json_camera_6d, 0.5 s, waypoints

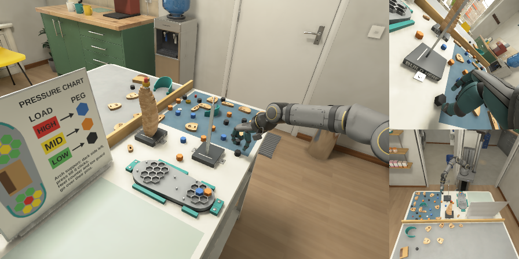R 167 57 887, -7 82 58, -65 -47 59, 21, tips 12 16 104, 13 62 105, 6 36 62. Base. Camera 596, 7 -81 -58
{"arm": {"position": [0.167, 0.057, 0.887], "rotation": [-0.756, 0.336, -0.562, -0.652, -0.472, 0.594], "gripper": 0.021, "thumb": [0.012, 0.016, 0.104], "index": [0.013, 0.062, 0.105], "middle": [0.006, 0.036, 0.062]}, "base": [0.000, 0.000, 0.000]}

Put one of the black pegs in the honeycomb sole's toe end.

{"arm": {"position": [0.165, 0.076, 0.896], "rotation": [-0.750, 0.340, -0.567, -0.658, -0.469, 0.589], "gripper": 0.020, "thumb": [0.013, 0.017, 0.104], "index": [0.013, 0.061, 0.105], "middle": [0.006, 0.036, 0.062]}, "base": [0.000, 0.000, 0.000]}
